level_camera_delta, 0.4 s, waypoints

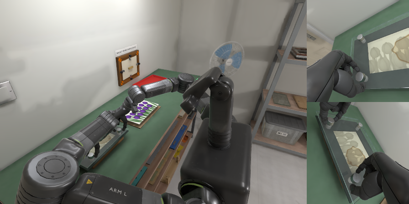R -178 576 699, 1 100 0, -98 1 -17, 19, tips 15 24 124, 15 70 126, 6 44 70, -10 40 64, -22 39 58. L -272 574 522, 0 100 0, 100 0 -10, 18, tips 14 -24 124, 15 -70 125, 6 -44 71, -10 -40 62, -22 -40 56. Base. Camera 652, 1 50 87, 100 -1 0

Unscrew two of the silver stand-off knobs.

R498499500500584500501t500500500i500499500m500500503r500500502l501500501 L499500499500583500501t501501500i500500500m500500503r500501504l500500502 B500500500
